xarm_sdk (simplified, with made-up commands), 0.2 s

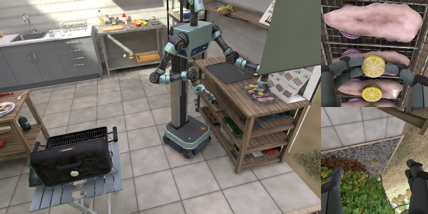R 429 -299 961, 57 0 -82, 46 83 32, 126, tips 0 -75 146, 12 74 147, -12 74 147. L 611 297 826, 0 0 -100, -51 -86 0, 38, tips 0 27 130, 12 -28 131, -12 -28 131. Base. Camera 1183 -1398 1870, -62 53 -58, 68 73 -6
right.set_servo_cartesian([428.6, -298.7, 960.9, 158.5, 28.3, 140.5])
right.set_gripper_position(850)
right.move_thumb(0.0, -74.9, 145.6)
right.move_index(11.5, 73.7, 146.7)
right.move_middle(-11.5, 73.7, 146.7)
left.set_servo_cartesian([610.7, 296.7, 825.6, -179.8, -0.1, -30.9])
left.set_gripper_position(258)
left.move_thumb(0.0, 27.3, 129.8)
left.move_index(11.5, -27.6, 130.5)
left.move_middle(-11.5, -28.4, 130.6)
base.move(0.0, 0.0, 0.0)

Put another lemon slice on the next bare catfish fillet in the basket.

right.set_servo_cartesian([428.9, -298.7, 960.8, 158.5, 28.3, 140.5])
right.move_index(11.5, 73.6, 146.8)
right.move_middle(-11.5, 73.6, 146.8)
left.set_servo_cartesian([610.6, 296.7, 825.3, -179.8, -0.1, -30.9])
left.set_gripper_position(289)
left.move_thumb(0.0, 30.8, 130.4)
left.move_index(11.5, -30.9, 130.7)
left.move_middle(-11.5, -31.7, 131.2)
base.move(-0.1, 0.0, 0.0)
